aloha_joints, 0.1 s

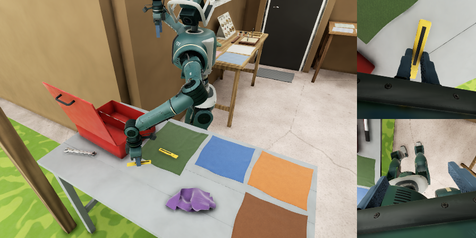R joints 116 38 -60 119 -45 115 -82, 252 -140 470, 0 0 -100, 0 -100 0, 110. L joints 66 98 -95 91 -87 61 4, 290 593 73, 1 0 -100, -21 98 0, 17. Torso joints 480. Base. Camera 47 1251 833, 6 -80 -60, -100 -5 -2
[1.159, 1.706, -1.657, 1.590, -1.518, 1.070, 0.076, 0.15, 2.030, 0.658, -1.047, 2.080, -0.785, 2.009, -1.432, 1.00, 0.480, 0.000, 0.000, 0.000]

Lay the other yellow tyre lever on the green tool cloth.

[1.193, 1.786, -1.713, 1.760, -1.581, 1.050, 0.015, 0.10, 2.033, 0.657, -1.046, 2.077, -0.783, 2.011, -1.432, 1.00, 0.479, 0.000, 0.000, 0.000]
